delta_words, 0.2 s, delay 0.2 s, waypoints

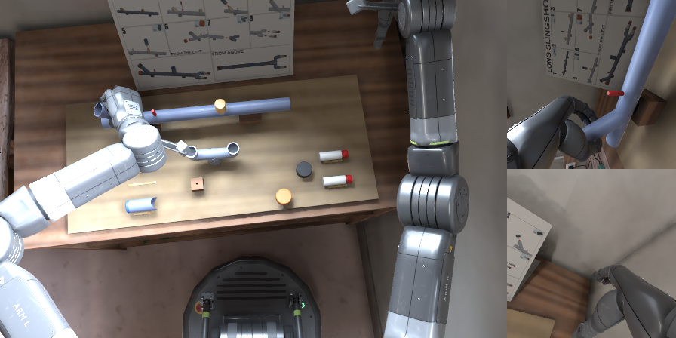R 263 743 479, 0 100 5, 10 -5 99, 96, tips 15 -12 123, 21 106 124, 4 106 125, -13 107 122, -28 104 102. L -318 888 323, -68 72 11, -6 9 -99, 27, tips 15 -24 124, 24 -67 126, 6 -66 125, -10 -43 56, -22 -42 51. Base. Camera 1019, 1 98 21, 100 -1 0

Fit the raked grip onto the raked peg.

R right 0 tipaway 0t500500500i500500500r500500500 L right 1 down 2 tipaway 0 open 4t500502500i500497500m500497500r500501501l500500500 B500500500
